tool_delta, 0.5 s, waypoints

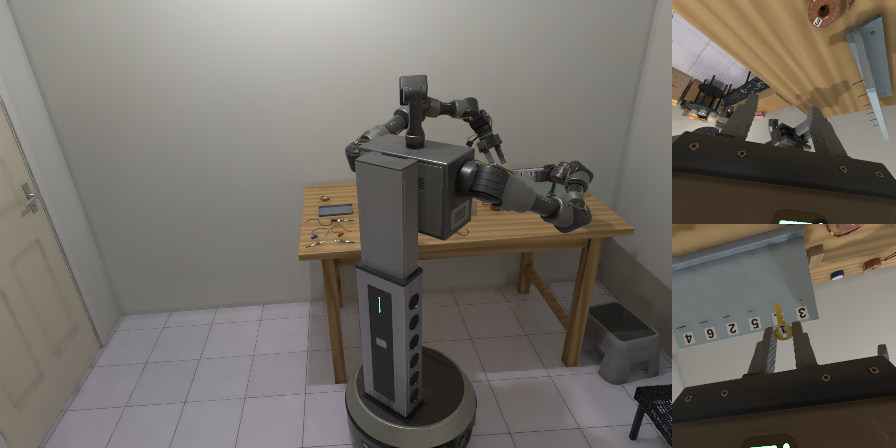R 824 811 1891, -6 42 90, -100 -1 -7, 21. L 652 746 1923, 34 85 -41, 76 0 65, 62. Base. Camera 989, -4 46 89, 100 8 0

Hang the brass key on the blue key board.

R497479557506500502479 L500500500 B500500500
